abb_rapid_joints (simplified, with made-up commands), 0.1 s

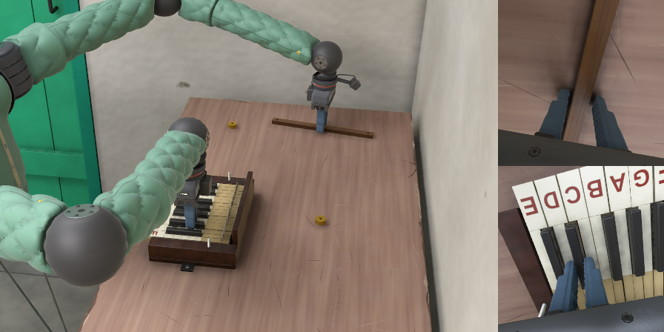R joints 103 31 -103 122 -84 78 -90, 595 1 64, -1 0 -100, 1 100 0, 10. L joints 105 59 -117 81 -80 77 10, 857 567 17, 0 0 -100, -16 -99 0, 30. Torso joints 544. Base. Camera 892 -1284 1024, -11 84 -53, 99 13 1
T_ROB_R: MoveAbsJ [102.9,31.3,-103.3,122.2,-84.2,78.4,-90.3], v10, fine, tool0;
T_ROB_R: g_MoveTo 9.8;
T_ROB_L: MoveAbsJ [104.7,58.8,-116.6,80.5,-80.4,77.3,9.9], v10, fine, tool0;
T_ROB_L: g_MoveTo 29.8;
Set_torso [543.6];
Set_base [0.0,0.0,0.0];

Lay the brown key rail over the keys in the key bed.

T_ROB_R: MoveAbsJ [102.9,31.1,-103.8,122.5,-84.8,77.9,-89.9], v40, fine, tool0;
T_ROB_R: g_MoveTo 0.0;
T_ROB_L: g_MoveTo 10.8;
Set_base [0.0,-0.1,0.0];
